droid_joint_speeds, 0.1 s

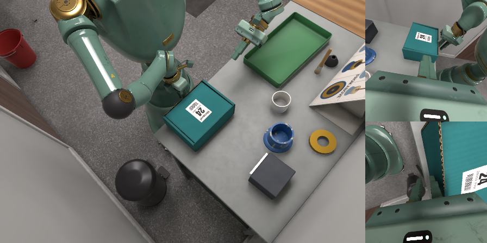R joints 78 23 -127 124 61 -87 57, 292 -102 50, 28 -1 -96, 96 -2 28, 20. L joints 30 44 -38 105 124 -76 -43, 398 102 201, -4 -87 -49, -100 5 -1, 0. Torso joints 450. Base. Camera 757 -411 1053, -35 20 -91, 72 68 -13

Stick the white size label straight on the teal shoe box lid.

[0.07, 0.03, 0.06, -0.19, 0.06, 0.21, -0.29, 0.82, 0.00, 0.00, 0.00, 0.01, 0.00, 0.00, 0.01, 1.00, -0.001, 0.000, 0.000, 0.00]
